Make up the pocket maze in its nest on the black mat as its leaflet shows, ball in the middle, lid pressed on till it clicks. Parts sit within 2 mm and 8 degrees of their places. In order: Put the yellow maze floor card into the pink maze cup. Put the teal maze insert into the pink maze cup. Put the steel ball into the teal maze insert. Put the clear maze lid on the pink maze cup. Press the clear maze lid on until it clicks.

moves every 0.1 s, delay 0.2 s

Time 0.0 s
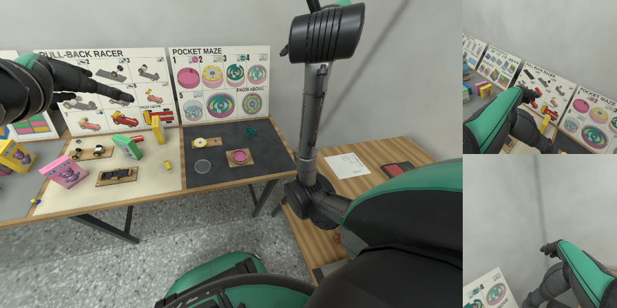C552 R545527360494556582583458535096t515488623i521606624m504606625r487607622l472604602e554590293 L442543324535562570587506451096t515512623i521394624m504394625r487393622l472396602e393565236

hold
R500496499e490499496 L500496499e506505502
R501488499e474495489 L501488499e517509503
R501479498501500500500e464486482 L501479499501500500500e526508503
R501473498e461478481 L500473498e530503504
R500473498e464475483 L500473498e531500504
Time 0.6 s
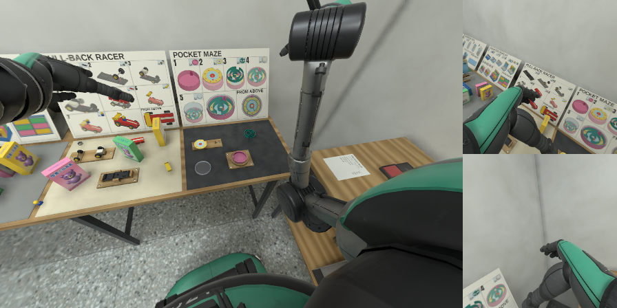C552 R545527361493556582583458536096t515488623i521606624m504606625r487607622l472604602e549592293 L442542325535562570587505451096t515512623i521394624m504394625r487393622l472396602e396570238

R500476500e470474484 L500477500e529497503
R500480501e475476482 L500481502e526495500
R500484502e476477479 L500485502e528496498
R500489501500501500500e476479475 L500490501499500500500e530500495
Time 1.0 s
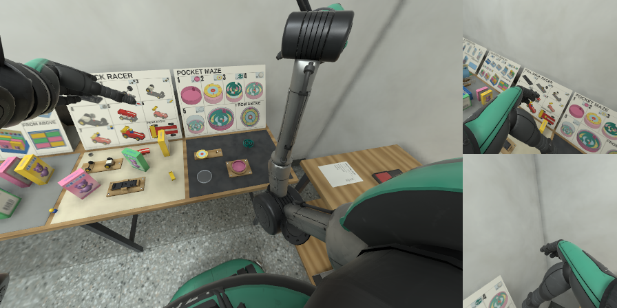C549 R543526364493556583583458536096t515488623i521606624m504606625r487607622l472604602e532592290 L440542329535562570587506451096t515512623i521394624m504394625r487393622l472396602e406580243

R499497501e480487480 L500497500e526505497
Re489496490 Le515505499
R500502501499500500500
hold
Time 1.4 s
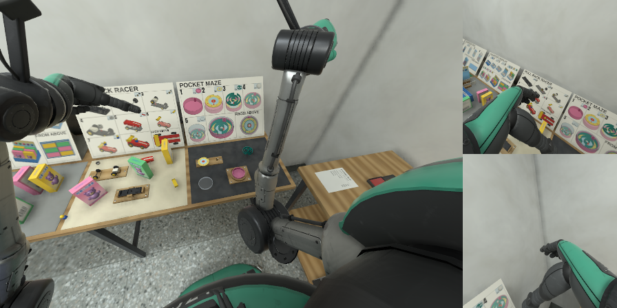C548 R542530367493556583583458535096t515488623i521606624m504606625r487607622l472604602e522591283 L439546331536562570587505451096t515512623i521394624m504394625r487393622l472396602e417587245

hold
hold
Ri501500500r500495501
Rm501500500r500472499l501485506
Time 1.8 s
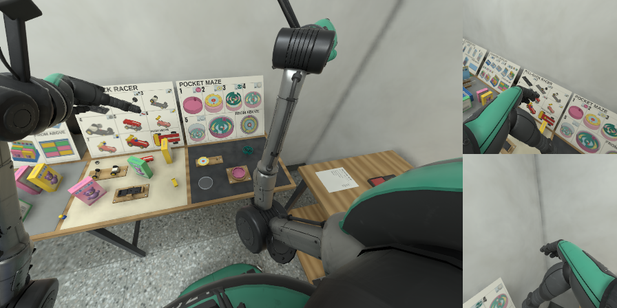C548 R542530367493557582583458536096t515488623i521606624m504606625r487607622l472604602e521591283 L439545331535562570587505451096t515512623i521394624m504394625r487393622l472396602e418588244

Ri502500500m502500500r501440477l505454502
Rr502443452l507438477
Rr506470449l506456454
Rr502494473l504484459
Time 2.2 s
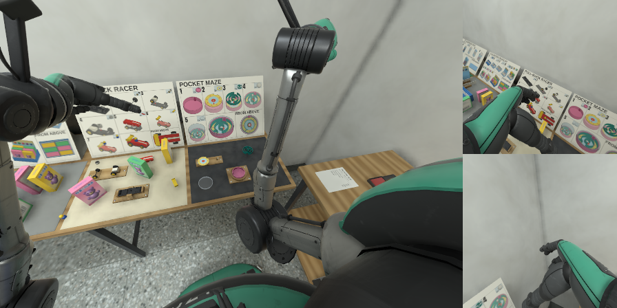C548 R542530367493556582583458536096t515488623i523605624m505606625r486556609l473568608e521591283 L439545331535562570587505451096t515512623i521394624m504394625r487393622l472396602e418588244

Rr500500493
Rr500500496l501500495
R498502499500499499500l501501498
R493508499498497497500e514508498
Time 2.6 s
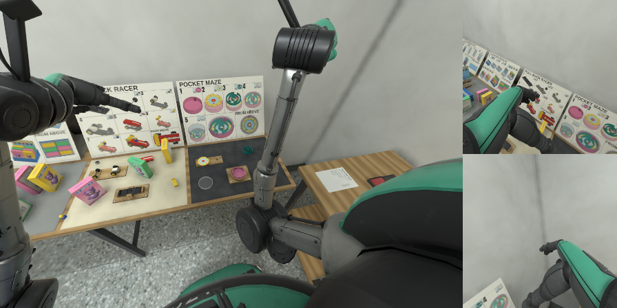C548 R542530367493556582583458536096t515488623i523606624m506606625r491540570l478538561e521591283 L439545331535562570587505451096t515512623i521394624m504394625r487393622l472396602e418588245

R487516498496494494500e527513498
R482523498495492492500e536516496
R477529497494491492500e541517494
R472534496493489491500e548514494
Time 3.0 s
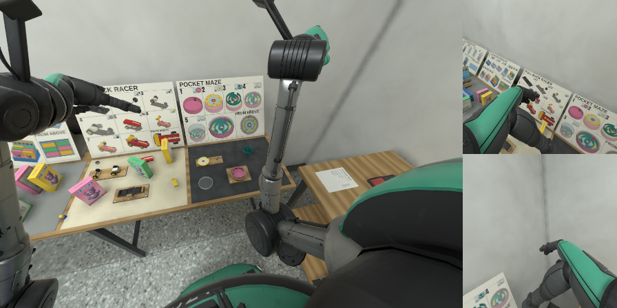C548 R538535366492560580579454542096t515488623i523606624m506606625r491540566l479539560e526594282 L439545331535562570587505451096t515512623i521394624m504394625r487393622l472396602e418588245

R469539496492488490500e554510496
R466543495492486490500e558504500
R464546495492485490500e546502497
R462548495491484490500e527503490
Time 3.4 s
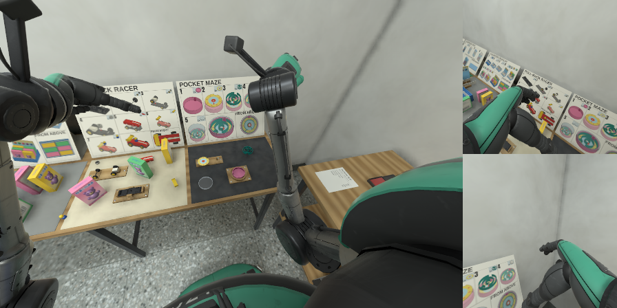C548 R526550364489568572564449557096t515488623i523606624m506606625r491540566l479539560e546600280 L439545331535562570587505451096t515512623i521394624m504394625r487393622l472396602e418588245

R460549495491484491500e514504485
R460549495492483491500e510504485
R461549495493483492500e509503488
R462548495493483493500e508502492
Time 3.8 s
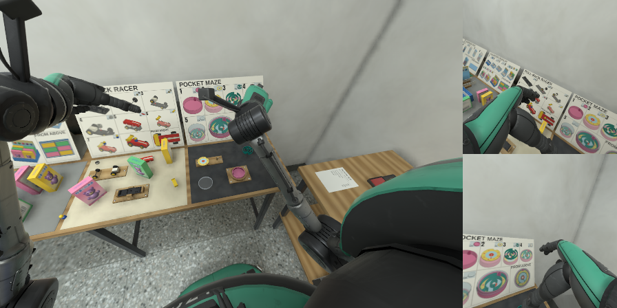C548 R512568362486577562545449573096t515488623i523606624m506606625r491540566l479539560e559601277 L439545331535562570587505451096t515512623i521394624m504394625r487393622l472396602e418588244

R463546496493483493500
R466542496494483494500
R469538496494484495500
R472534496495485496500
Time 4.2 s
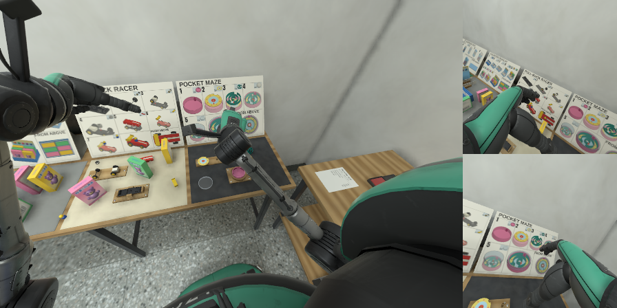C548 R494591359481585548517454587096t515488623i523606624m506606625r491540566l479539560e562602273 L439545331535562570587505451096t515512623i521394624m504394625r487393622l472396602e418588245

R476528498496487497500
R481522498497489498500
R487515499497492499500
R494507500499495500500
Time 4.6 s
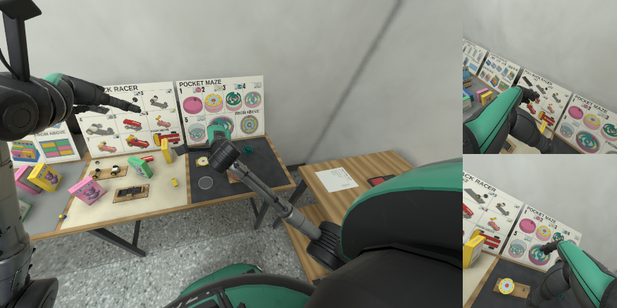C548 R483605357478590538497460592096t515488623i523606624m506606625r491540566l479539560e563602273 L439545331535562570587505451096t515512623i521394624m504394625r487393622l472396602e418588245

R499501500500498500500
hold
R500499500
hold
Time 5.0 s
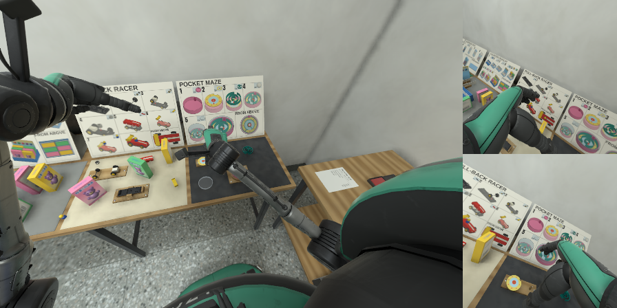C548 R481608356476591535491462592096t515488623i523606624m506606625r491540566l479539560e564601274 L439545331535562570587505451096t515512623i521394624m504394625r487393622l472396602e418588245

hold
hold
R500499500
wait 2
R498503503499500499500t500501500i500495501m500498500
R496508505498500498500t500507501i500490501m500493500
R495512507496500497500t500512502i500486501m500488500
R494516509493500496500t500514501i501488500m500488500e490497512
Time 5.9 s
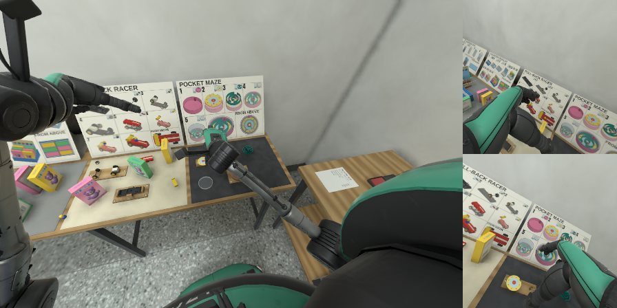C548 R481608357476591535491462592096t515488623i523604625m506606625r491540566l479539560e563601274 L439545331535562570587505451096t515512623i521394624m504394625r487393622l472396602e418588245

R492519511492500495500t500511500i501490500m500488500e487495515
R491521512492500494500t500508500i500496500m500490500
R491523513491500493500t500503500i500497500m500495500
R491524513490500493500t500502500m500499500
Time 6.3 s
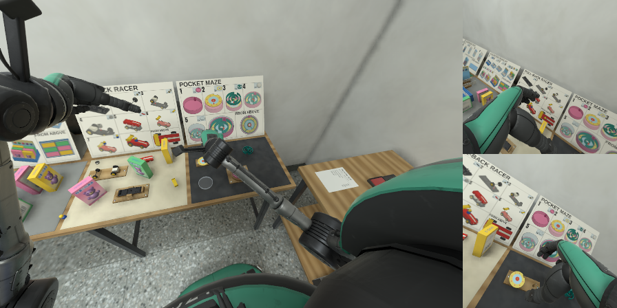C548 R478615360482595527489471595071t515504625i524587626m506591625r491540566l479539560e559600279 L439545331535562570587505451096t515512623i521394624m504394625r487393622l472396602e418588245

R492524513490500494500t500510500i500494500m500496500r499500498l500500498e485491520
R492523511491500494500t500502500i500499500m500499500r499500500l500499500e490488524
R494522510492500494500t500507500i499497500m500495500r500500499l500500499e493486524
R495519508493500495500t500497500i500502500m501501500r500500501l500500501e493487520
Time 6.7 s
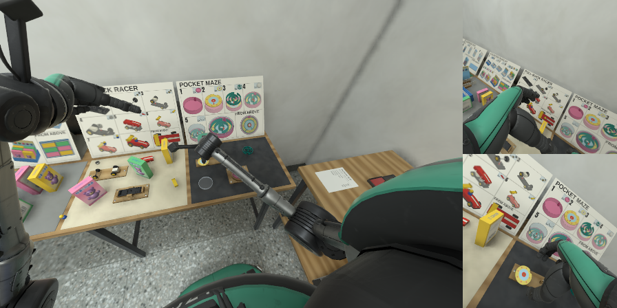C548 R475624364490598515487484598063t515508625i524585626m506586625r491540566l479539560e551597286 L439546331535562570587505451096t515512623i521394624m504394625r487393622l472396602e418588244

R497515505494500496500i500502500e493491513
R499511503496500497500m500502500
R499506501
hold
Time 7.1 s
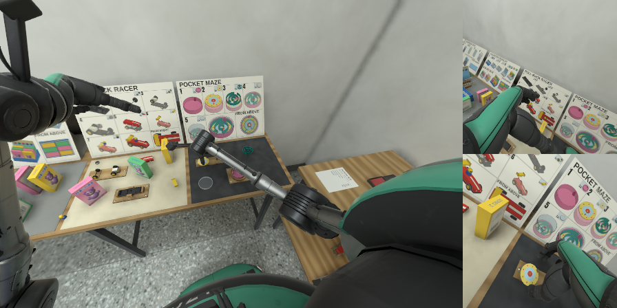C548 R473634368499600503487497599058t515511625i524583626m507584625r490540566l479539560e547592294 L439545331535562570587505451096t515512623i521394624m504394625r487393622l472396602e418588244

R500500500500500500500
hold
R500500500
R500505500
R500511500499500500500e502498503
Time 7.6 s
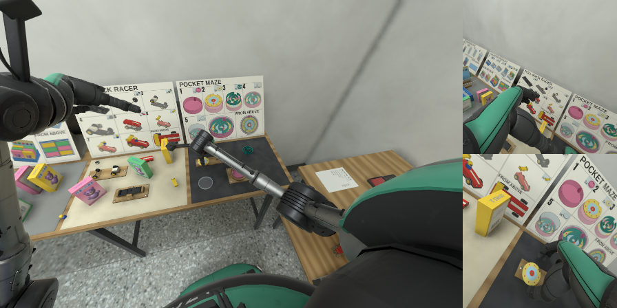C548 R473635368500600501487499599060t515510625i524584626m506584625r490540566l479539560e546592294 L439545331535562570587505451096t515512623i521394624m504394625r487393622l472396602e418588245

R500514499e503497505
R500512500499500500500e503497505
R500507500e501498502
Re501499501
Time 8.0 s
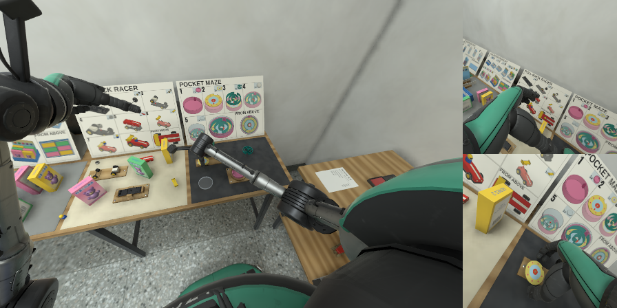C548 R473639368500600500487500599060t515509625i524584626m506584625r490540566l479539560e547591295 L439545331535562570587505451096t515512623i521394624m504394625r487393622l472396602e418588245

hold
R500500499
hold
hold
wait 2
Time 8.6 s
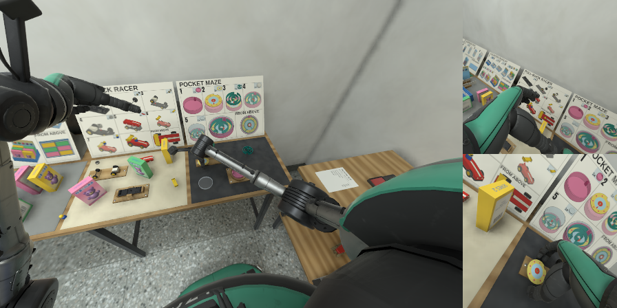C548 R473641368500600500487501599060t515509625i524584626m506584625r490540566l479539560e547591296 L439545331535562570587505451096t515512623i521394624m504394625r487393622l472396602e418588245

hold
Rt500504500i500496500m500495500
hold
Ri500495500m500495500
Rt500504500i500495500m500495500
Rt500504500i500495500m500495500
Rt500504500i500495500m500495500
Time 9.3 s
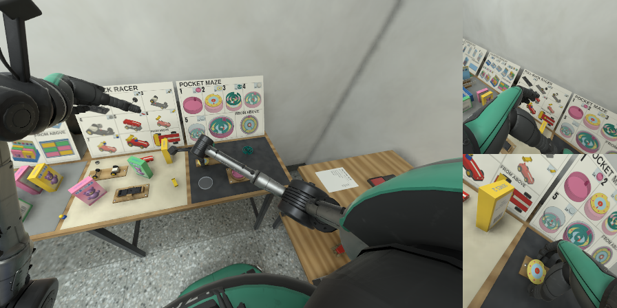C548 R473641368500600500487501599051t515513625i524579626m506579625r490540566l479539560e547591296 L439545331535562570587505451096t515512623i521394624m504394625r487393622l472396602e418588245

Rt500500499i500499500m500499500
Rt500503499r500500499l500500499
Rr500501498l500500498
Rt500504500i500498500m500498500
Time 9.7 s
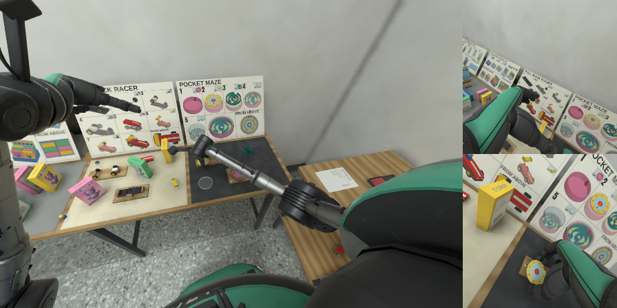C548 R473641368500600500487501599047t515514624i524576626m506576626r490540566l479539560e547591296 L439545331535562570587505451096t515512623i521394624m504394625r487393622l472396602e418588245

Rm500497499r500501498l501500498
hold
Rm500498499
hold
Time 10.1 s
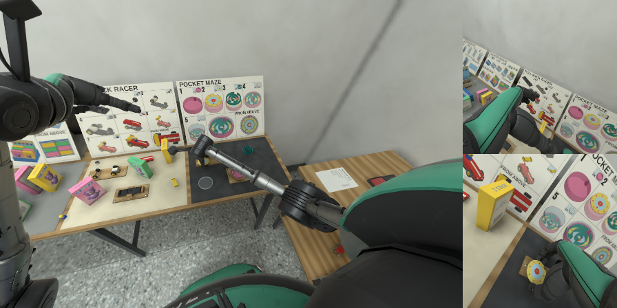C548 R473641368500600500487501599046t515515624i524576626m506575625r490541563l479539557e547591296 L439545331535562570587505451096t515512623i521394624m504394625r487393622l472396602e418588245

R500498500
R501495499500497500500
R503492499500491500500
R506491498500484500500
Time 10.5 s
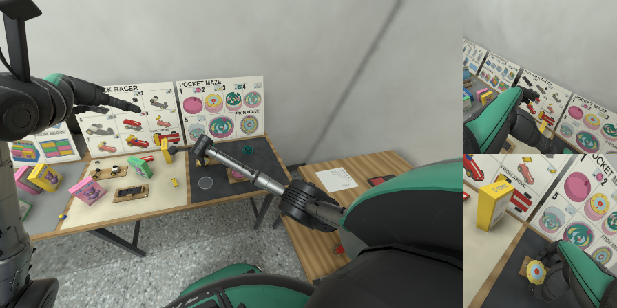C548 R473641368500600500486501599046t515515624i524576626m506575625r490541563l479539557e547591296 L439545331535562570587505451096t515512623i521394624m504394625r487393622l472396602e418588245

R510490496500477500500
R515491494499471500500
R519492492499466500500
R522493491499462501500
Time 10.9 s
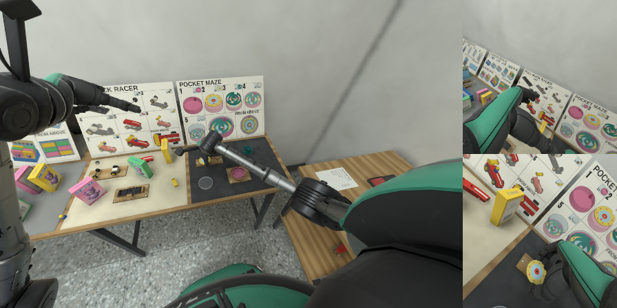C548 R476637367500600500461500592046t515515624i524576626m506575625r490541563l479539557e555590297 L439545331535562570587505451096t515512623i521394624m504394625r487393622l472396602e418588245

R524493491499458501500
R526494491499456501500
R528495490499455501500
R529497490499455501500
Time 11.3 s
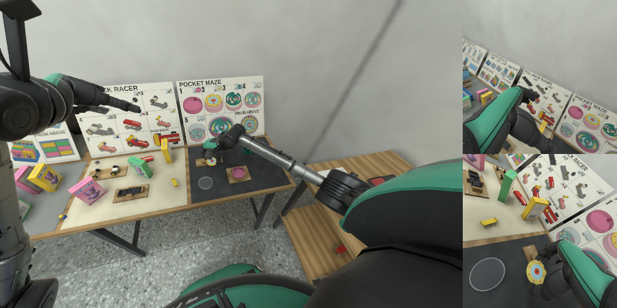C548 R485634363500600499418500558046t515515624i524576626m506575625r490541563l479539557e571585300 L439545331535562570587505451096t515512623i521394624m504394625r487393622l472396602e418588245

R528497490499454501500
R528498490499454501500
R527499490499455501500
R526500490499457501500
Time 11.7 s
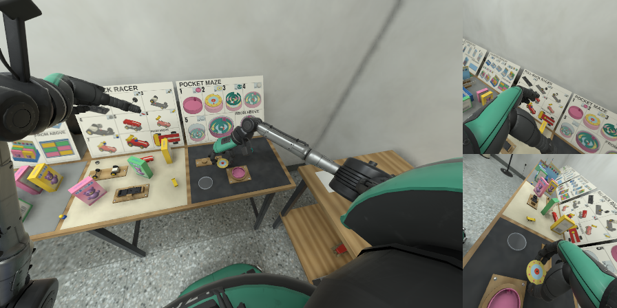C548 R496632359499600499400499497046t515515624i524576626m506575625r490541563l479539557e578578304 L439545331535562570587505451096t515512623i521394624m504394625r487393622l472396602e418588245

R524501490499459500500
R522502491499463500500
R519503493499467500500
R515505494499472500500
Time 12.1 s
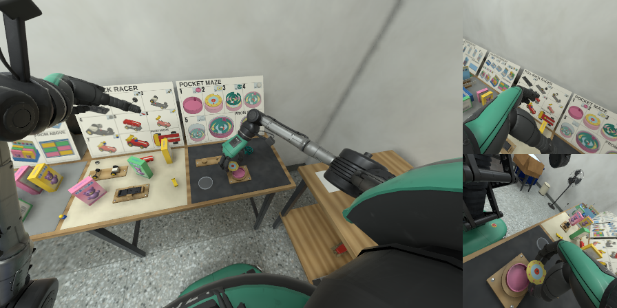C548 R507632355498600499419498441046t515515624i524576626m506575625r490541563l479539557e575575308 L439545331535562570587505451096t515512623i521394624m504394625r487393622l472396602e418588245

R510505496499479499500
R507505498499487499500
R503502499500494499500
hold
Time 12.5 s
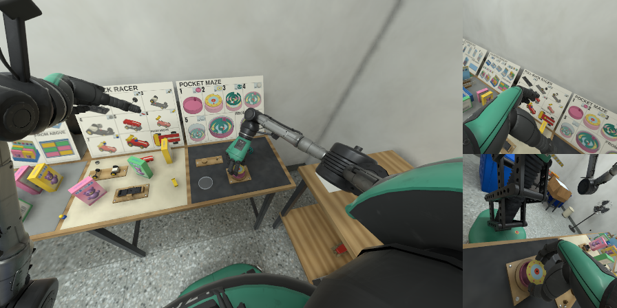C548 R512634353498600498445497416046t515515624i524576626m506575625r490541563l479539557e570573311 L439545331535562570587505451096t515512623i521394624m504394625r487393622l472396602e418588245

hold
hold
R499502500499501498500
R498504501498501496500
R498505501498501496500
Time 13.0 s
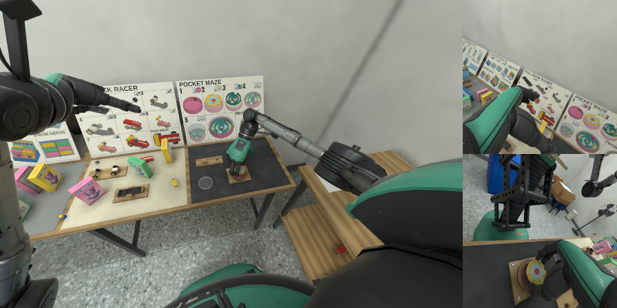C548 R513634353499600497448497415046t515515624i524576626m506575625r490541563l479539557e569573311 L439545331535562570587505451096t515512623i521394624m504394625r487393622l472396602e418588245

R499505500
R500504499
R501503499
hold
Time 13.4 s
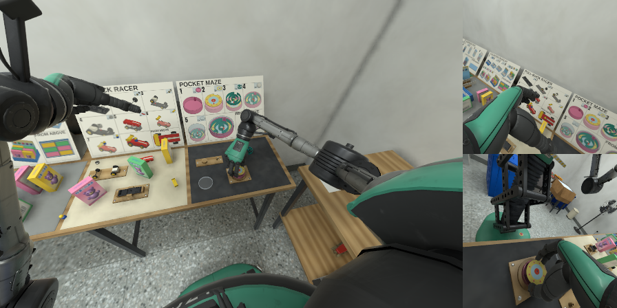C548 R512636353503600495446498416046t515515624i524576626m506575625r490541563l479539557e566573312 L439545331535562570587505451096t515512623i521394624m504394625r487393622l472396602e418588244

R500502500
hold
hold
hold
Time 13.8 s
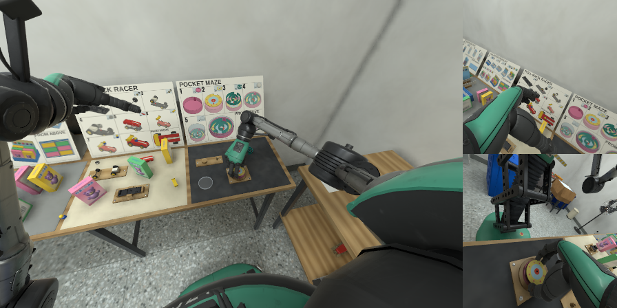C548 R512638353503600495447498416046t515515624i524576626m506575625r490541563l479539557e565573312 L439545331535562570587505451096t515512623i521394624m504394625r487393622l472396602e418588245

Rt501502500i500499500m500499500
Rt500499500i500499500m500499500
Ri500501500m500501500
Rt500498500i500502500m500502500
Rt500498500i500503500m500503500
Rt500497500i500503500m500503500
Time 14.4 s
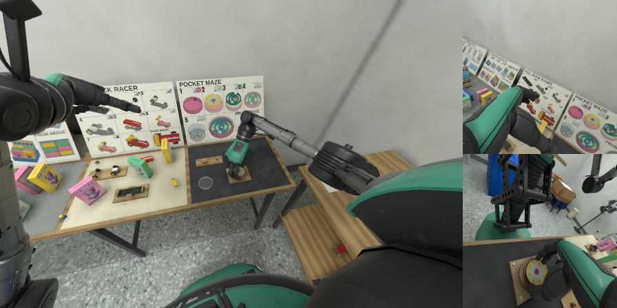C548 R512638353503600495447498416048t515513624i524576626m506576625r490541563l479539557e565573312 L439545331535562570587505451096t515512623i521394624m504394625r487393622l472396602e418588245

Rt500499500i500505500m500504500r500500501l500500501
Rr500500502l500500502
Ri500502500m500502500
Rr500500502
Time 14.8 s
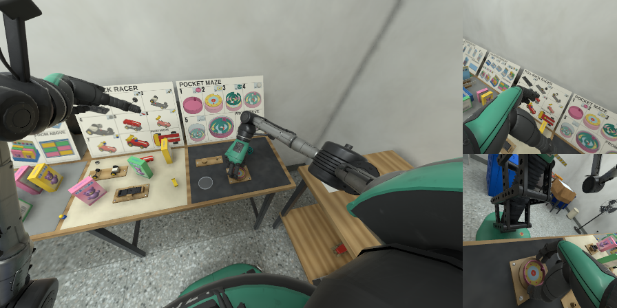C548 R512638353503600495446498416055t515511624i524581626m506580625r490541564l479539557e565573312 L439545331535562570587505451096t515512623i521394624m504394625r487393622l472396602e418588245

Rr500499501l500500501
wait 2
R501495501502503501500t500498500i500502499m500503500
R502490504506508502500
R505490509514516506500
R508491513522522510500
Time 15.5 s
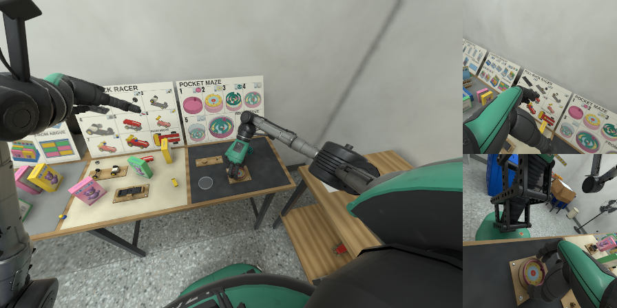C548 R512637353503600496445498416056t515511624i524583626m506582625r490540566l478539559e567573312 L439545331535562570587505451096t515512623i521394624m504394625r487393622l472396602e418588244

R511493518525528514500
R511495522524531517500e552497467
R512497527516533517500
R512498531507535517500
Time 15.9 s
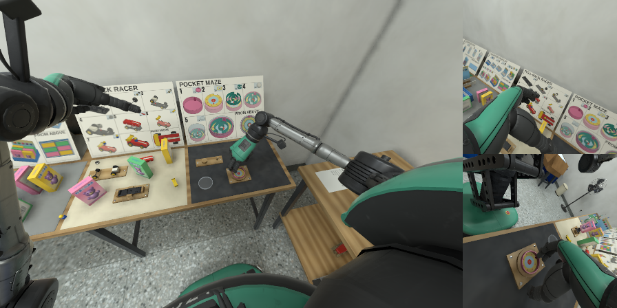C548 R515633360494597523423510437060t515510624i524584625m506584625r490540566l479539559e585574303 L439545331535562570587505451096t515512623i521394624m504394625r487393622l472396602e418588244

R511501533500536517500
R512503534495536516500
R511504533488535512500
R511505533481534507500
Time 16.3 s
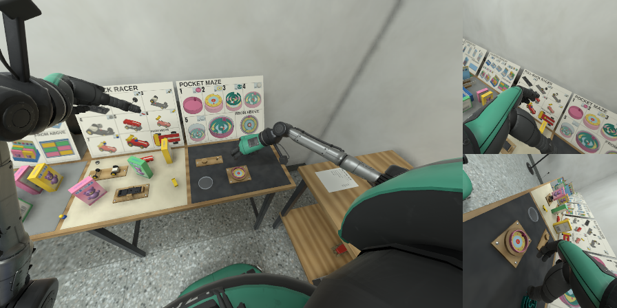C548 R519632373489591540402496483060t515510624i524584625m506584625r490540566l479539559e596574294 L439545331535562570587505451096t515512623i521394624m504394625r487393622l472396602e418588245

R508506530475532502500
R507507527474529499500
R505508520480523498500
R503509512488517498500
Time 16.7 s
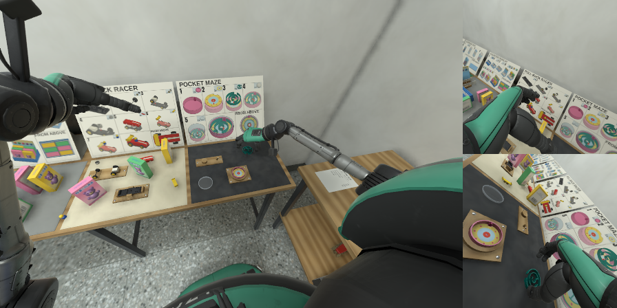C548 R524635385494598520406488533060t515510624i524584625m506584625r490540566l479539559e589576298 L439545331535562570587505451096t515512623i521394624m504394625r487393622l472396602e418588245

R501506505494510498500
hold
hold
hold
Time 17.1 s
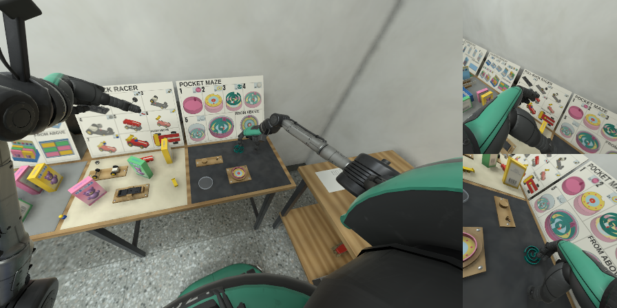C548 R525638390499600500418499557060t515510624i524584625m506584625r490540566l479539559e582575304 L439545331535562570587505451096t515512623i521394624m504394625r487393622l472396602e418588244

R494493501500501500500
R486488502500504500500
R475489504500506500500
R468496505501507500500
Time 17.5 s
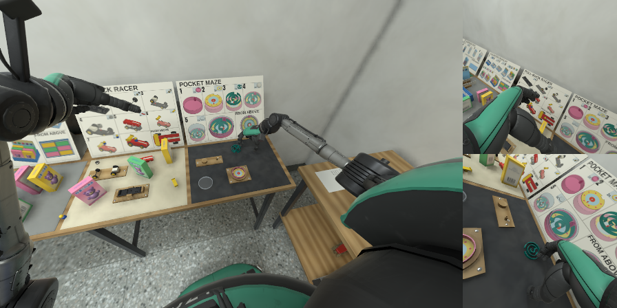C548 R525637390500600500418500558060t515510624i524584625m506584625r490540566l479539559e581575304 L439545331535562570587505451096t515512623i521394624m504394625r487393622l472396602e418588245

R471505505501507500500
R480512503500506500500
R491510501
hold
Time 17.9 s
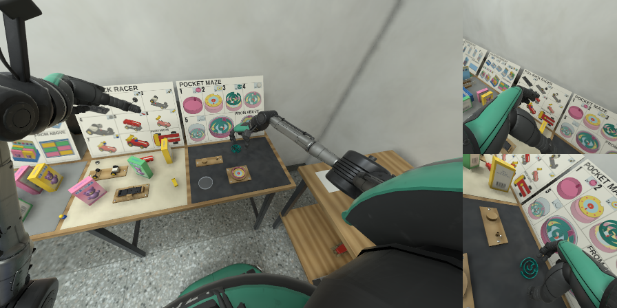C548 R514636392500600500424500565060t515510624i524584625m506584625r490540566l479539559e575576307 L439545331535562570587505451096t515512623i521394624m504394625r487393622l472396602e418588245

hold
R500499500
hold
hold
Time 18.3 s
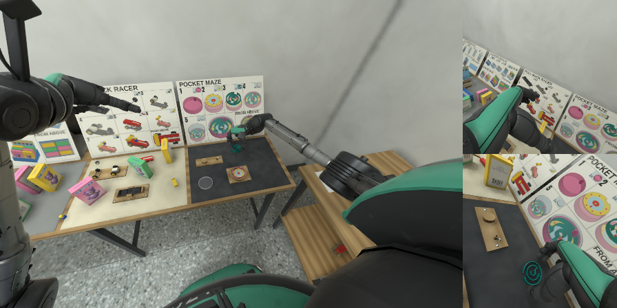C548 R511638392500600500426500567060t515510624i524584625m506584625r490540566l479539559e573577307 L439545331535562570587505451096t515512623i521394624m504394625r487393622l472396602e418588245

hold
R500499501
hold
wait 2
R500501499
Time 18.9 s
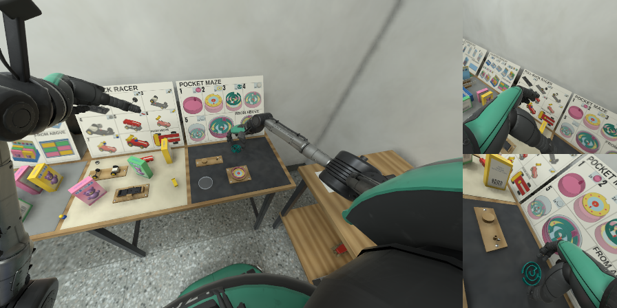C548 R511638392500600500426500567060t515510624i524584625m506584625r490540566l479539559e573576307 L439545331535562570587505451096t515512623i521394624m504394625r487393622l472396602e418588245

R500503498
R500505498
R500505498
R500505499
R499505499
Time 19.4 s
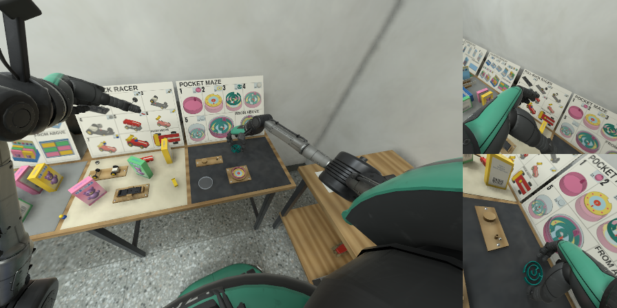C548 R511640392500600500426500567060t515510624i524584625m506584625r490540566l479539559e573577307 L439545331535562570587505451096t515512623i521394624m504394625r487393622l472396602e418588245

R499505500
R500504500
R500503500
hold
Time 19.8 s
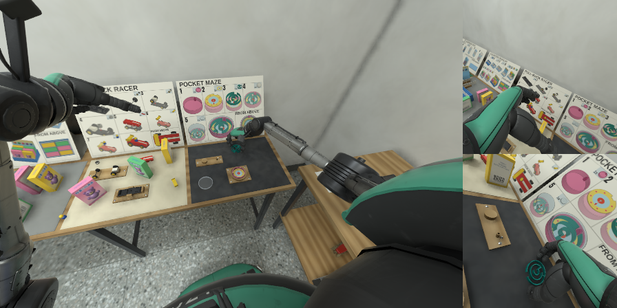C548 R511642392500600500426500567060t515510624i524584625m506584625r490540566l479539559e572578306 L439545331535562570587505451096t515512623i521394624m504394625r487393622l472396602e418588245

R500502500
R500500500
hold
hold
